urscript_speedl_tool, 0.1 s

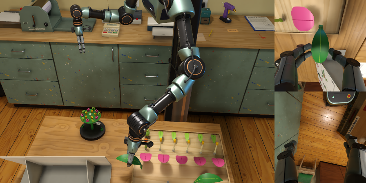R -376 867 1587, 0 100 0, 28 0 -96, 126, tips 0 -75 146, 12 74 147, -12 74 147. L -29 983 752, -15 99 4, -12 2 -99, 45, tips 0 32 146, 12 -30 146, -12 -30 146. Base. Camera 1111, 0 62 78, 100 0 0

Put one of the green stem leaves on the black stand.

speedl(in_tool([0.000, 0.000, 0.000, 0.00, 0.00, 0.00]), a=5) # right
rq_move(0) # right
set_thumb([0.000, 0.000, 0.000]) # right
set_index([0.000, 0.000, 0.000]) # right
set_middle([0.000, 0.000, 0.000]) # right
speedl(in_tool([-0.250, -0.123, 0.048, 0.03, -0.02, -0.12]), a=5) # left
rq_move(195) # left
set_thumb([0.000, 0.000, 0.000]) # left
set_index([0.000, 0.000, 0.000]) # left
set_middle([0.000, 0.000, 0.000]) # left
set_base([0.000, 0.000, 0.00])
